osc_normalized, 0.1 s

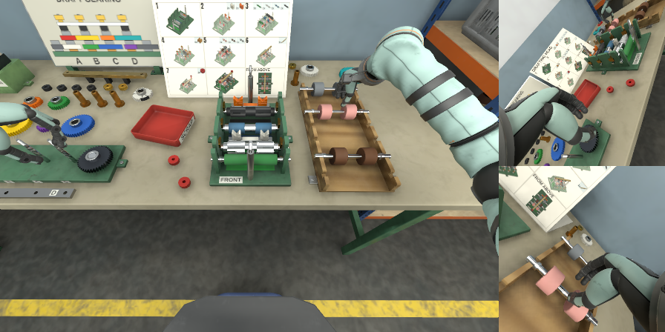R 688 -269 84, -1 0 -100, 100 1 -1, 24, tips 12 21 105, 18 58 106, 3 58 105. L 411 347 192, 0 0 -100, -91 42 0, 27, tips 13 -20 104, 18 -59 105, 3 -59 106. Base. Head 0 42. Camera 198 1 459, 56 0 -83, 0 -100 0

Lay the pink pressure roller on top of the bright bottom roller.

[0.008, -0.002, -0.039, -0.003, -0.006, -0.005, 0.39, 0.000, 0.000, 0.000, 0.000, 0.000, 0.000, 0.000, 0.000, 0.000, 0.000, 0.000, 0.000, 0.000, 0.000, 0.000, 0.34, 0.000, 0.000, 0.000, 0.000, 0.000, 0.000, 0.000, 0.000, 0.000, 0.000, 0.000, 0.000, 0.000, 0.000]
